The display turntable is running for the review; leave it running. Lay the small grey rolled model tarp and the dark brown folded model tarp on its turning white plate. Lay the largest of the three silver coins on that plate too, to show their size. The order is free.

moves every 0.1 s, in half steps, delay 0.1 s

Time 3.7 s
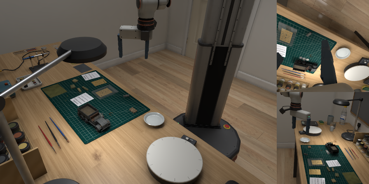C534 R510592452500600500600500490096e514498508

R502498500
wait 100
R496496472486514502500e512550525
R489494441475530506483e526588541
R485492425467538509500e536602527
R484490417463542511460e546606512
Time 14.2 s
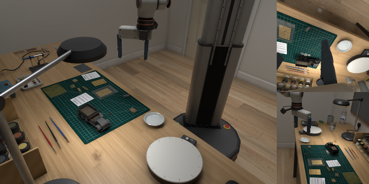C534 R509591445498600491598500479096e517507512

R484486415464544515500e556606496
R484480417464544517476
R485472423469540521500
R486466433473536520500
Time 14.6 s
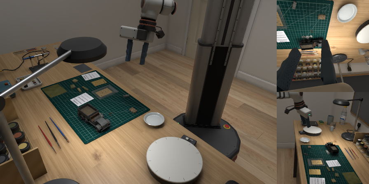C534 R504587426478591466584500446044e532534510

R490464447478530517500
R495468462484520512500
R497482480491512507500
hold
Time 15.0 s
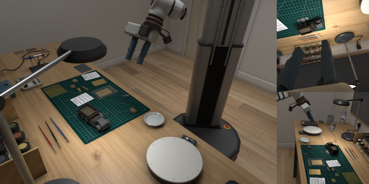C534 R502581415462583460572500431044e540542503

hold
R502498502
hold
hold
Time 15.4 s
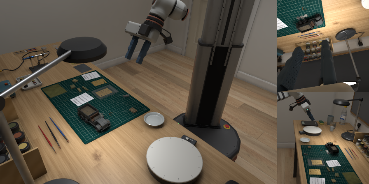C534 R502580415460583460571500430044e540542503

hold
R502504500
R502516500e498514500
R502526500e496528501
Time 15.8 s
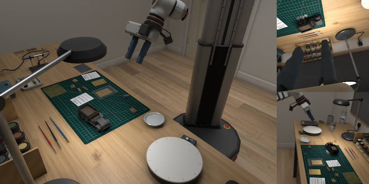C534 R502581415461583460572500430044e541542503

R502536500e496536501
R502544500e500540500
R502552500e504544499
R502546500e502542500
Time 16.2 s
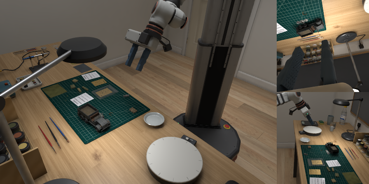C534 R502589415461583460572500430044e541550503

R502538500e498538500
R502536500e498538500
R502538500e498538500
R502538500e498538500
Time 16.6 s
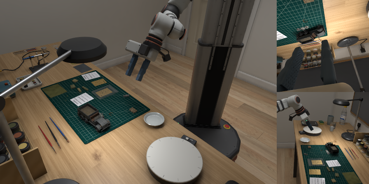C534 R502600415461583460572500430044e541562502

R502538500e498538500
R502540502e498538500
R502536502e496538501
R502536500e496538501
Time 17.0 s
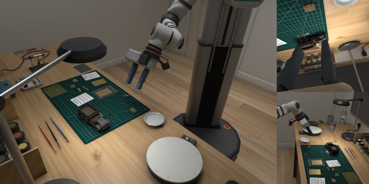C534 R502608415461583460572500430044e542569502

R502542500e500540500
R502542500e500540500
R502538500e498538500
R502536500e496538501
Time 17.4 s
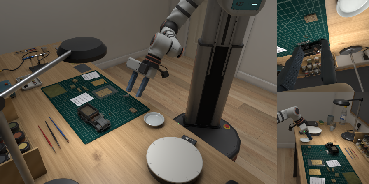C534 R502617415461583460572500430044e542578502

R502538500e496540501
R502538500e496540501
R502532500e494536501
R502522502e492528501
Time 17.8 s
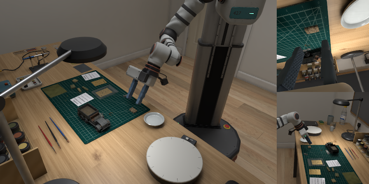C534 R502627415461582459572500430044e541589502

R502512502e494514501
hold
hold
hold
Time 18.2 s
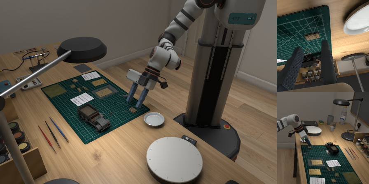C534 R502629415461583460572500430044e540591503

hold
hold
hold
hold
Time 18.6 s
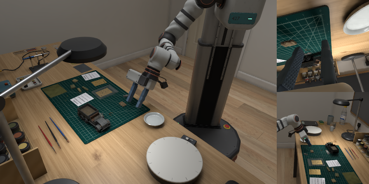C534 R502629415461583460572500430044e540591503

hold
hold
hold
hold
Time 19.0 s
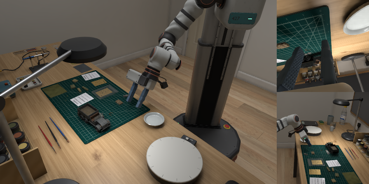C534 R502629415461583460572500430044e541591503

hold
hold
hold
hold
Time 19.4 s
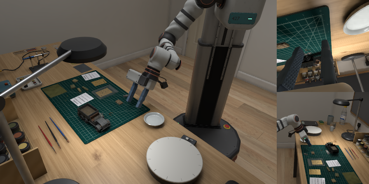C534 R502629415461583460572500430044e541591503

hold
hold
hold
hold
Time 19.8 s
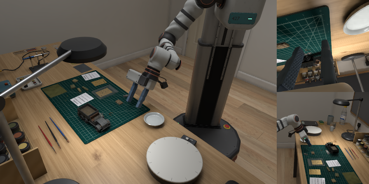C534 R502629415461583460572500430044e541591503

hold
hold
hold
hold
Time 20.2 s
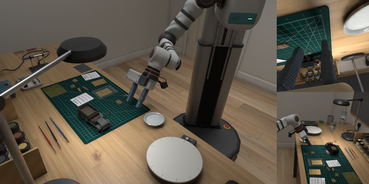C534 R502629415461583460572500430044e541591503

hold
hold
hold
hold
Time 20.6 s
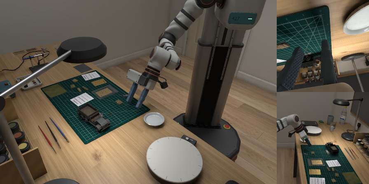C534 R502629415461583460572500430044e541591503

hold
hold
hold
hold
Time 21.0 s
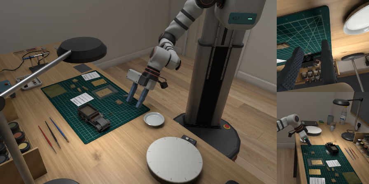C534 R502629415461583460572500430044e541591503

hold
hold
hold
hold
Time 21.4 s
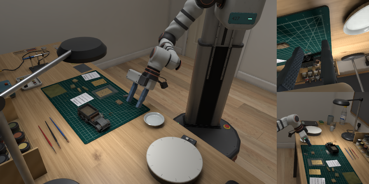C534 R502629415461583460572500430044e541591503

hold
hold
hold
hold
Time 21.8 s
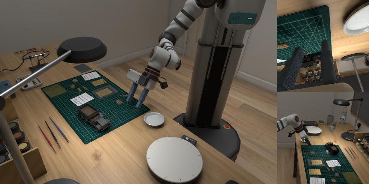C534 R502629415461583460572500430044e541591503

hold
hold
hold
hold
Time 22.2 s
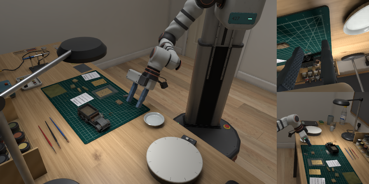C534 R502629415461583460572500430044e541591503

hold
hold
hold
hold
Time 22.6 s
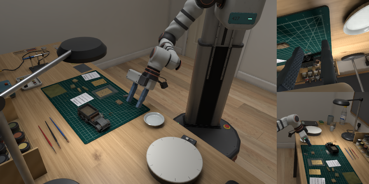C534 R502629415461583460572500430044e541591503

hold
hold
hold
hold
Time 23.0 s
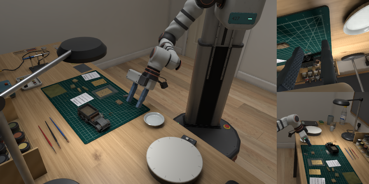C534 R502629415461583460572500430044e541591503

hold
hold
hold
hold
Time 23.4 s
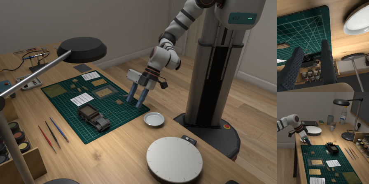C534 R502629415461583460572500430044e541591503

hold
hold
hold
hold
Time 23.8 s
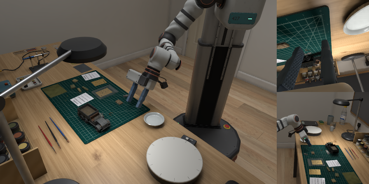C534 R502629415461583460572500430044e541591503

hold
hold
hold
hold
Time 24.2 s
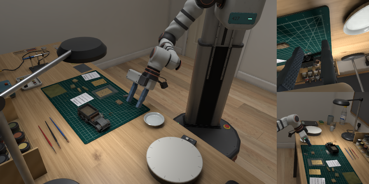C534 R502629415461583460572500430044e541591503

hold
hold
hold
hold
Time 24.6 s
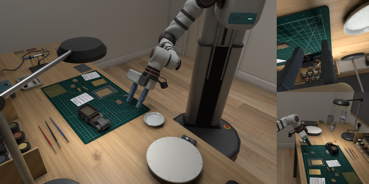C534 R502629415461583460572500430044e541591503

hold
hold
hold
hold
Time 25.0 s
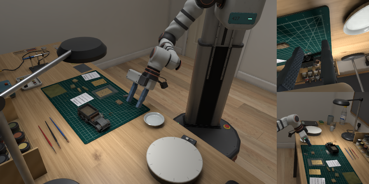C534 R502629415461583460572500430044e541591503

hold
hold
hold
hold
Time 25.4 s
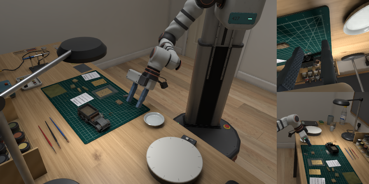C534 R502629415461583460572500430044e541591503

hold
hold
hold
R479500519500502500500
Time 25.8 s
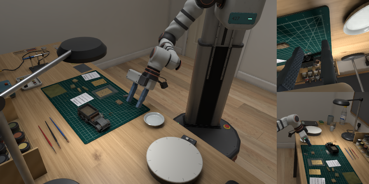C534 R502629415461583460572500430044e541591503

R455500539498506502500
R446500548498508502500
R446498548500508502500
R455498541500508500500
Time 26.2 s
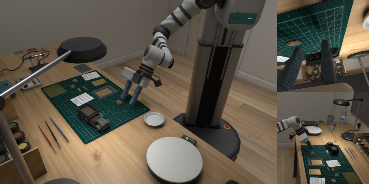C534 R494630422458582460569500427044e531582510

R468498531500506500500
R484498516
hold
hold
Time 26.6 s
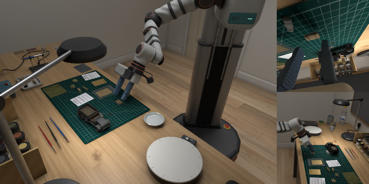C534 R486630429457582462566500425044e522569515

hold
hold
hold
hold
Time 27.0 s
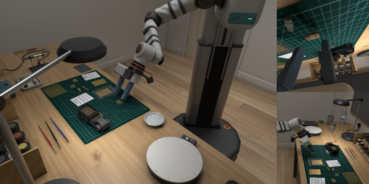C534 R486630429457582462566500425044e523569515

hold
hold
hold
hold
